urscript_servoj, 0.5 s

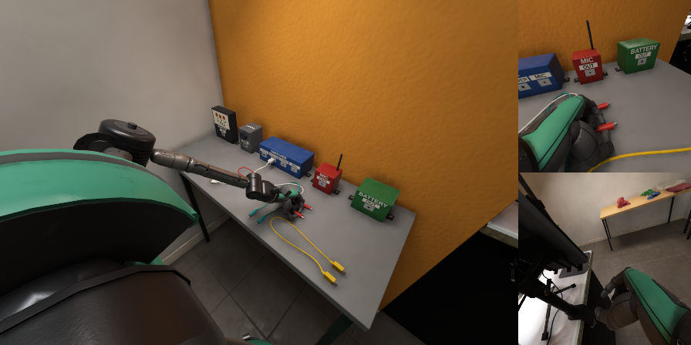R joints 37 22 -10 95 -20 -97 123, 610 -402 240, 77 -13 -63, -28 -95 -15, 10, tips 15 29 124, 15 65 125, 7 44 74, -10 40 66, -21 39 60. L joints 70 72 -105 100 56 -9 64, 475 260 -3, 3 -49 -87, -100 -5 0, 3, tips 18 -33 106, 18 -59 108, 6 -43 74, -10 -40 66, -21 -39 59. Torso joints 326. Base. Head 43 38. Camera 84 59 553, 55 54 -64, 69 -73 -3
servoj([0.6532, 0.3918, -0.1816, 1.6615, -0.3535, -1.6884, 2.1424]) # right
rq_move(229) # right
set_thumb([0.015, 0.029, 0.124]) # right
set_index([0.015, 0.065, 0.125]) # right
set_middle([0.007, 0.044, 0.074]) # right
set_ring([-0.010, 0.040, 0.066]) # right
set_little([-0.021, 0.039, 0.060]) # right
servoj([1.2152, 1.2498, -1.8388, 1.7418, 0.9816, -0.1626, 1.1087]) # left
rq_move(248) # left
set_thumb([0.018, -0.033, 0.106]) # left
set_index([0.018, -0.059, 0.108]) # left
set_middle([0.006, -0.043, 0.074]) # left
set_ring([-0.010, -0.040, 0.066]) # left
set_little([-0.021, -0.039, 0.059]) # left
set_torso([0.326])
set_base([0.000, 0.000, 0.0000])
set_head([0.7561, 0.6555])

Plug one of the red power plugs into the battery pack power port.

servoj([0.6541, 0.3915, -0.1821, 1.6608, -0.3538, -1.6887, 2.1423]) # right
rq_move(228) # right
set_thumb([0.016, 0.029, 0.124]) # right
set_index([0.015, 0.064, 0.125]) # right
servoj([1.2290, 1.2452, -1.8610, 1.7354, 1.0122, -0.1495, 1.0870]) # left
rq_move(255) # left
set_thumb([0.018, -0.039, 0.104]) # left
set_index([0.019, -0.051, 0.105]) # left
set_middle([0.006, -0.043, 0.071]) # left
set_ring([-0.010, -0.040, 0.063]) # left
set_little([-0.021, -0.039, 0.056]) # left
set_base([0.000, 0.000, -0.0001])
